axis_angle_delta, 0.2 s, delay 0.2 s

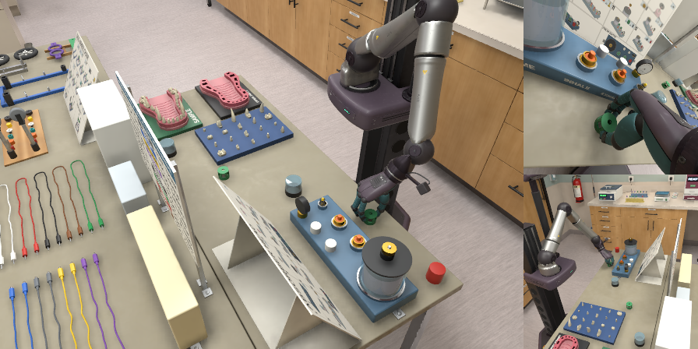R 261 432 25, 0 0 -100, 99 -17 0, 28, tips 15 22 125, 23 66 126, 6 66 126, -10 40 66, -21 39 60. Base. Camera 792 1080 923, -23 -70 -67, -94 35 -5

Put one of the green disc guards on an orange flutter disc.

position: 0.0 0.0 0.7; gripper: 0.8; thumb: 0.1 1.3 -0.3; index: 0.0 -0.4 -0.2; middle: 0.0 -0.5 -0.2; ring: 0.0 0.0 -0.3; little: 0.1 0.0 -0.3
base: 0.0 0.0 0.0
